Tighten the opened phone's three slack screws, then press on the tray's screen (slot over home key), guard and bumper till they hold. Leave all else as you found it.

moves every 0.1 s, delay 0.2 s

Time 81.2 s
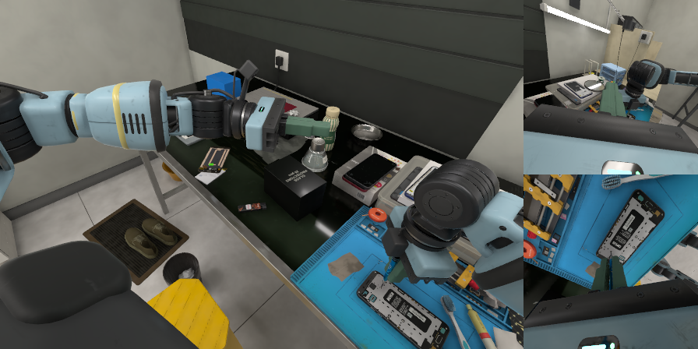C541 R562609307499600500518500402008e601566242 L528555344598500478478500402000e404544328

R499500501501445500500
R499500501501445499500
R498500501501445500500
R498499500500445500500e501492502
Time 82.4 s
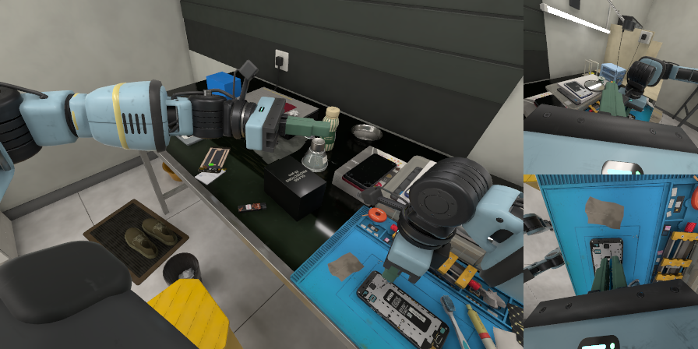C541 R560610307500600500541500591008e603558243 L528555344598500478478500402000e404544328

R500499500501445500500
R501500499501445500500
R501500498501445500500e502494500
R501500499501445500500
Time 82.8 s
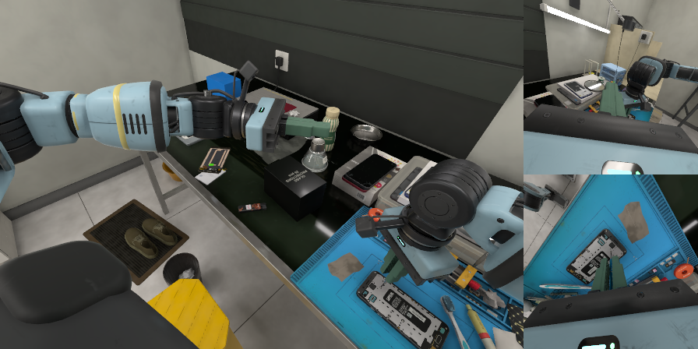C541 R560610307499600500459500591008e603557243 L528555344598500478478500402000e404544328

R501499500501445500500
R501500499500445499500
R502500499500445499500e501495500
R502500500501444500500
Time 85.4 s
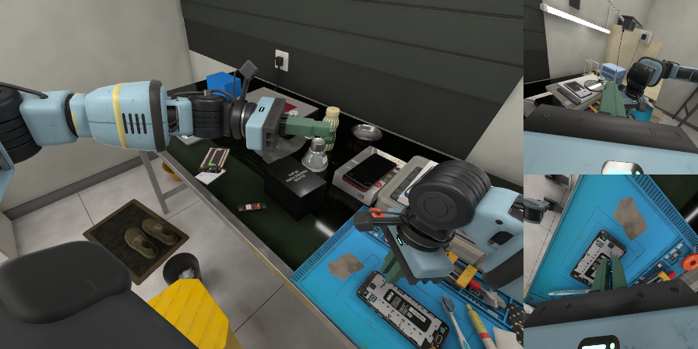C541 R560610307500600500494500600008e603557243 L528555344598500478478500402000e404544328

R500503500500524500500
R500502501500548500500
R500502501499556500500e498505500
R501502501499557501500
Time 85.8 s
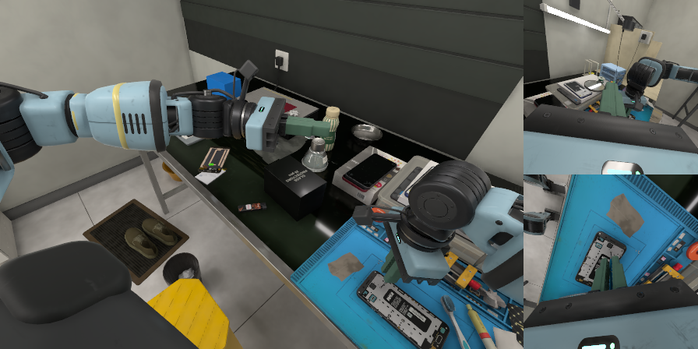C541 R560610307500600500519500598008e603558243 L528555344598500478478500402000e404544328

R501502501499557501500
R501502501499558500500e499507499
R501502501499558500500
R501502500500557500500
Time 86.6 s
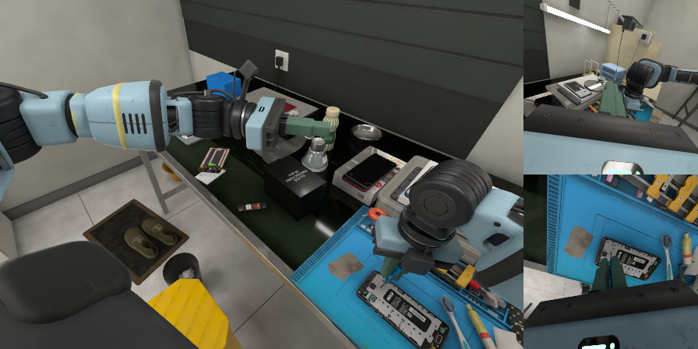C541 R561610308500600500590500456008e601564243 L528555344598500478478500402000e404544328

R501502499499557500500e499507498
R500502499500558500500
R500502499500558500500
R500502499499553501500
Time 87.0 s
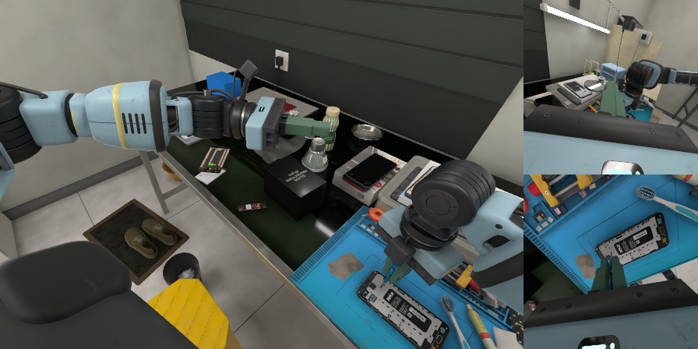C541 R562611307500600500524500403008e601567242 L528555344598500478478500402000e404544328

R500502499500533501500e499505499
R500502499500512500500
hold
R500502500
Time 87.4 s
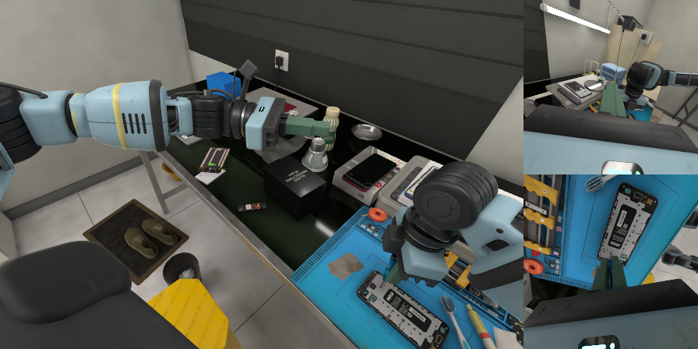C541 R562611307499600500473500404008e600570242 L528555344598500478478500402000e404544328

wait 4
R500500500
R500498500500496500500
R500497500500476500500
R501497500500455500500
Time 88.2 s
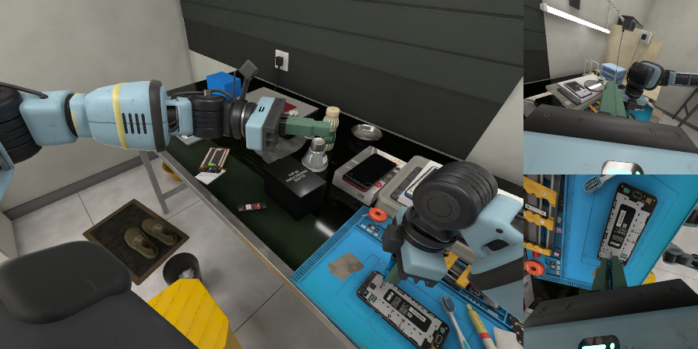C541 R562611307499600500473500404008e600570242 L528555344598500478478500402000e404544328

R501498501501447500500
R500499502501445500500e503489501
R499500501500445499500
R499500501500445499500
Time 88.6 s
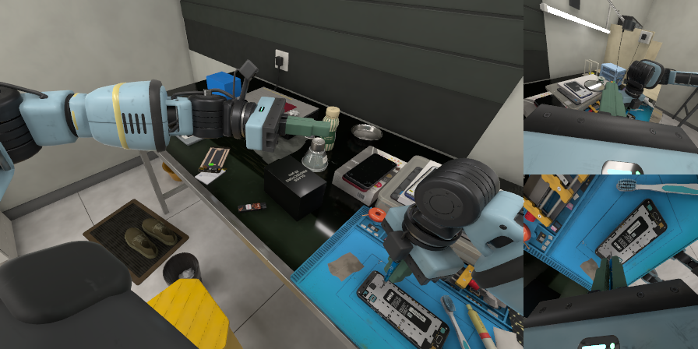C541 R562609307499600500528500404008e601567242 L528555344598500478478500402000e404544328

R498500501501445500500
R499500501501445500500e502491501
R499500500500445500500
R499500500500445500500
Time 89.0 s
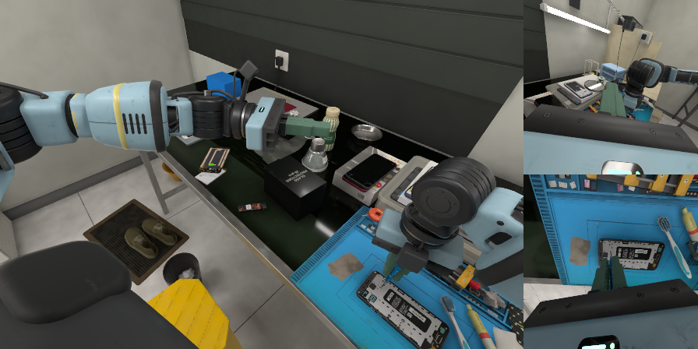C541 R561610307500600500591500457008e601564243 L528555344598500478478500402000e404544328

R498500500501445500500
R499500499501445500500e502493501
R499500499500444500500
R499500499500444499500
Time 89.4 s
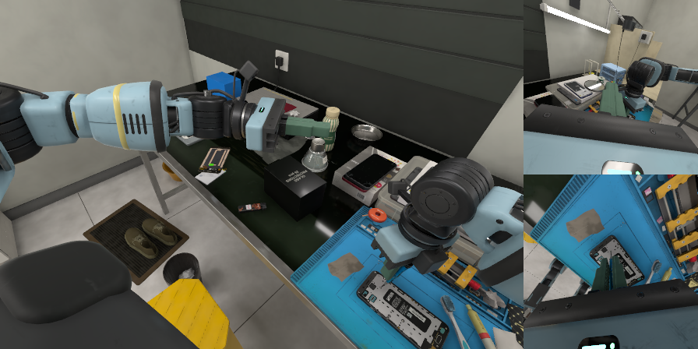C541 R561610308499600500592501539008e602561243 L528555344598500478478500402000e404544328

R499499499501445500500
R499499499501445500500e502492500
R500500499501445500500
R500500499501445500500
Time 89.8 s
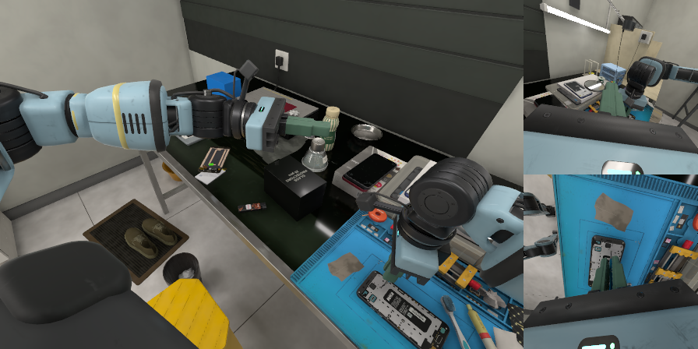C541 R560609307499600500531500595008e603559243 L528555344598500478478500402000e404544328

R500500499500445500500
R501500499500445499500
R501500499501445499500e502494499
R501500499501445500500
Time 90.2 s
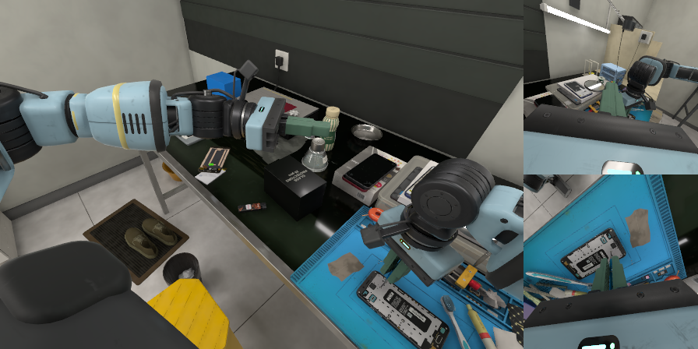C541 R560609307499600500441500580008e603556243 L528555344598500478478500402000e404544328

R502500499501445500500
R502501500501445500500
R501500500500445500500e501494500
R501500500500449500500
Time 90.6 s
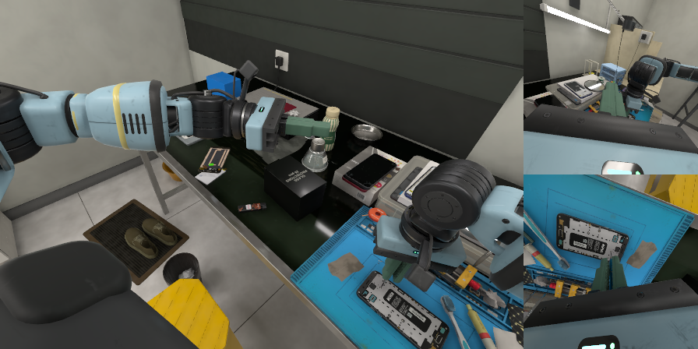C541 R561610306500600500402500520008e604555243 L528555344598500478478500402000e404544328

R501500500
R500503500500499500500
R500504500500515500500
R499504500500525500500
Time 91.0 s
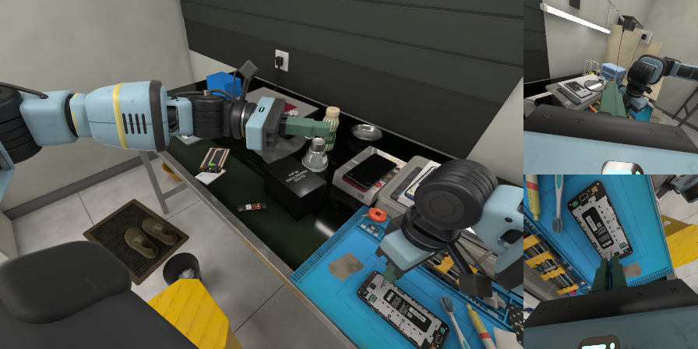C541 R561610306499600500410499456008e604554243 L528555344598500478478500402000e404544328

R499502500500539500500
R499502500499551500500e499502501
R499502500499556500500
R499502501499557500500
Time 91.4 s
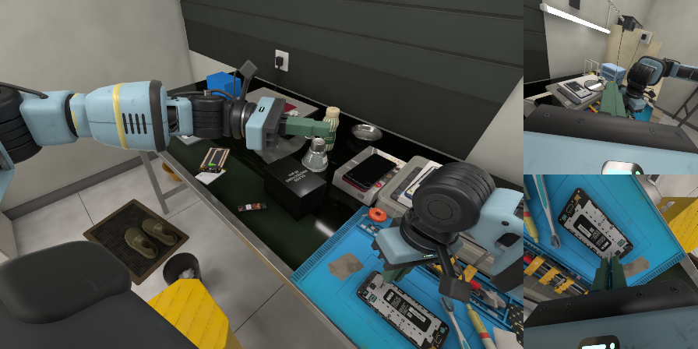C541 R561611306499600500400499502008e604555243 L528555344598500478478500402000e404544328

R499502501500557500500
R499502501500557500500e499504500
R499502501499558500500
R500502501499554501500
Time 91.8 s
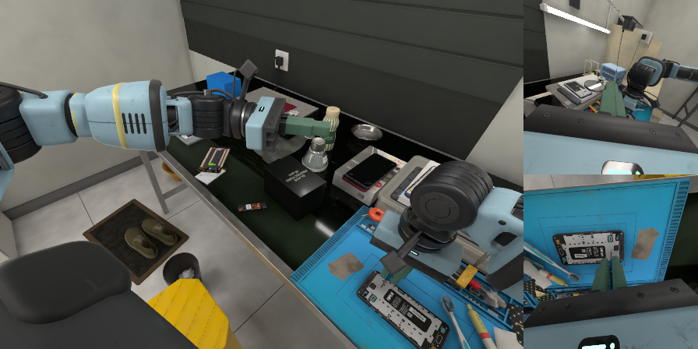C541 R560610306500600500428500570008e603557243 L528555344598500478478500402000e404544328

R500502501500533500500
R500502500500511500500
hold
hold
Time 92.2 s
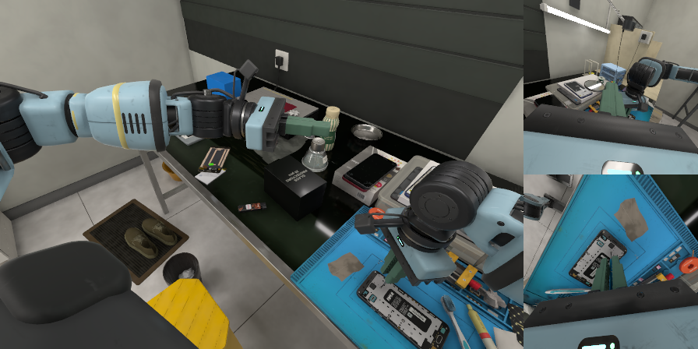C541 R560610307499600500492500600008e603558243 L528555344598500478478500402000e404544328

hold
hold
hold
R500502501499525500500e499501500
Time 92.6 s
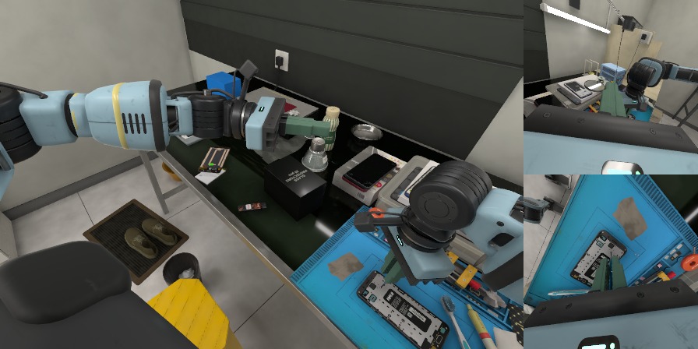C541 R560610307499600500493500600008e603559243 L528555344598500478478500402000e404544328

R500502501499549500500
R501502501499556500500
R501502501499557500500e499504500
R501502501499558500500
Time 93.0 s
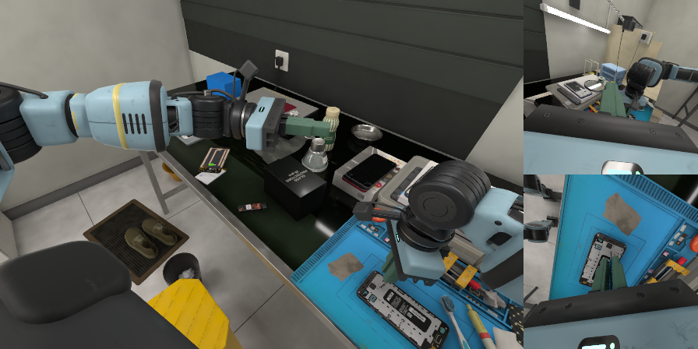C541 R560611307500600500539500592008e602560243 L528555344598500478478500402000e404544328

R501502501500557500500
R501502500500557500500
R502502500499558501500e499506499
R502502500499558501500
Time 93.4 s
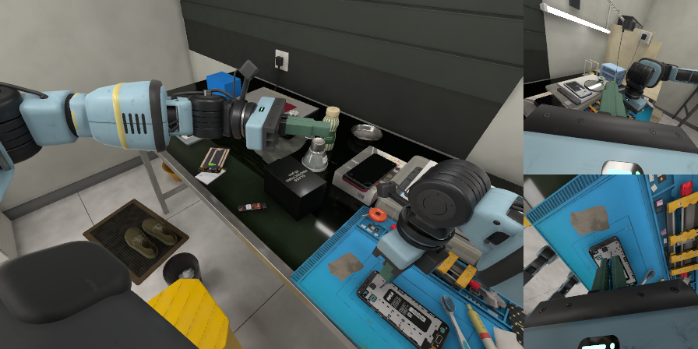C541 R561611308500600500595500530008e602563243 L528555344598500478478500402000e404544328

R501502499499557500500
R501502499499557500500
R501502499500557501500e499508498
R501502499500557501500
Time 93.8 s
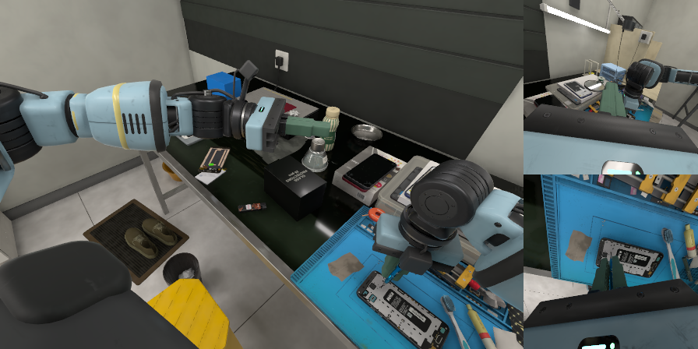C541 R561611308500600500584500446008e601566243 L528555344598500478478500402000e404544328

R500502499499558500500
R500502498499558500500e497509499
R500502498499553501500
R500502499500533501500
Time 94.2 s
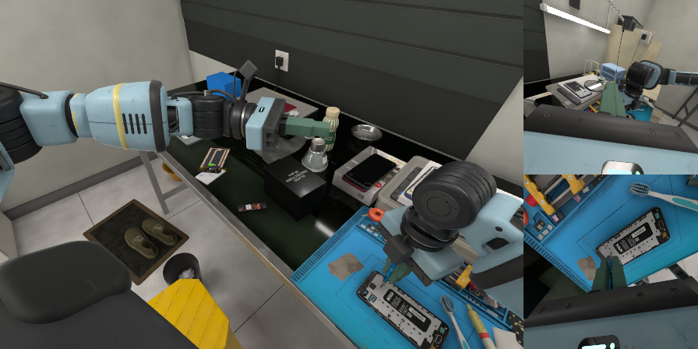C541 R562611307500600500524500403008e600569242 L528555344598500478478500402000e404544328

R499502499500512500500
R499502500
hold
hold
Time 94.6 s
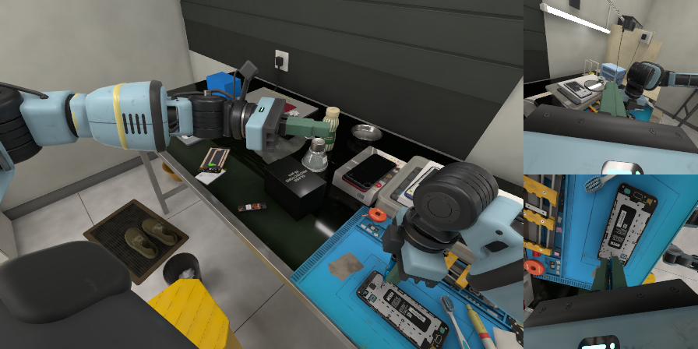C541 R562611307500600501473500404008e600571241 L528555344598500478478500402000e404544328

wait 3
R500500500
R500497500500496500500
R500497500500477500500
R500498500500456500500
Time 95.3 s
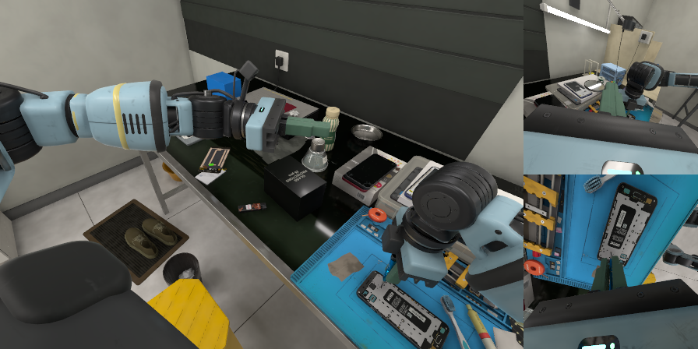C541 R562611307500600500474500404008e600571241 L528555344598500478478500402000e404544328

R500499501500446500500e504488501
R500499502501445500500
R500500501501445500500
R499500501500445500500
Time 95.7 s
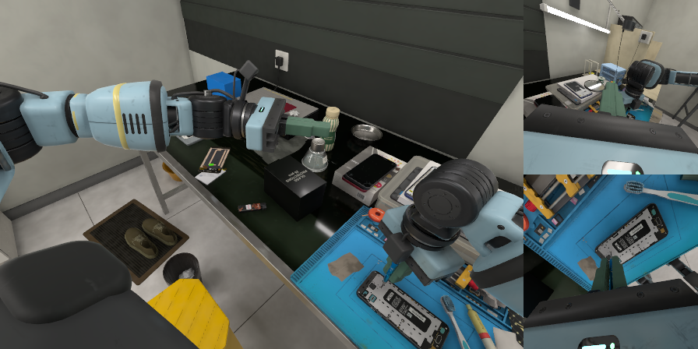C541 R562610307500600500538500408008e601568242 L528555344598500478478500402000e404544328

R499500501500445500500e502491502
R499499501501445500500
R499500500501445500500
R498500500501445500500
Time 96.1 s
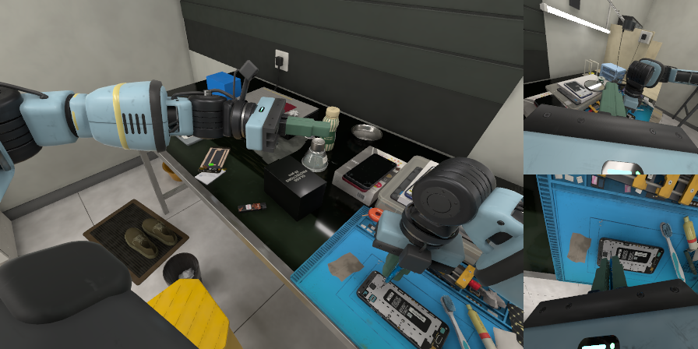C541 R561609307499600500597501477008e602563243 L528555344598500478478500402000e404544328

R499500500501445499500e501490502
R499500499501444499500
R499500499500444500500
R499500499500445500500
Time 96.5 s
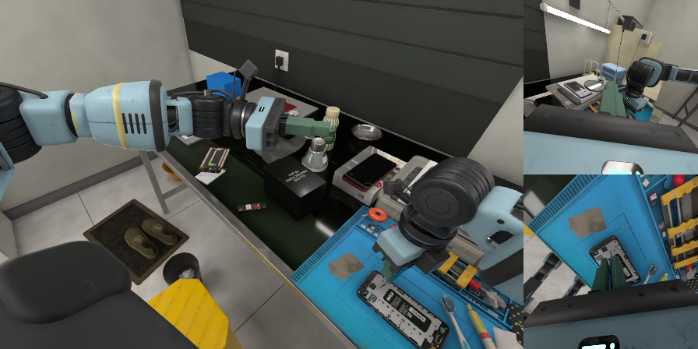C541 R561610307500600500581500558008e602560243 L528555344598500478478500402000e404544328

R499500499501445500500
R499500499501445500500e502493500
R500500499501445499500
R500499499501445499500
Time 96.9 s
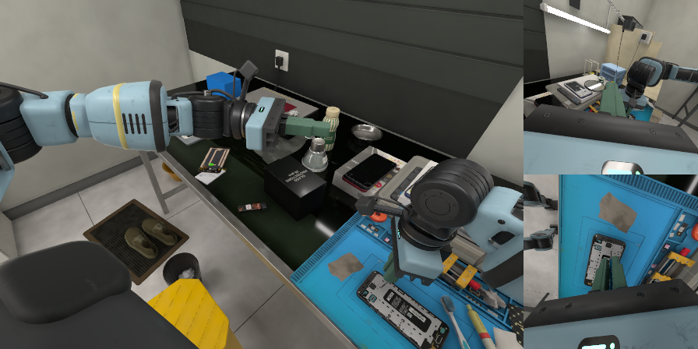C541 R560610307499600500521500598008e603559243 L528555344598500478478500402000e404544328

R500500499500445500500
R501500499500445500500
R501500499501445500500e502492500
R501500499501445500500
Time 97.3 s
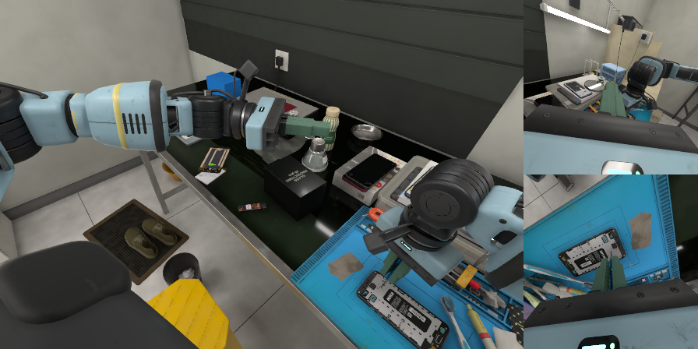C541 R560610307499600500441500580008e603557243 L528555344598500478478500402000e404544328

R501500499501445500500
R501500499500445500500
R502500500501445499500
R501500501501449500500e501495500
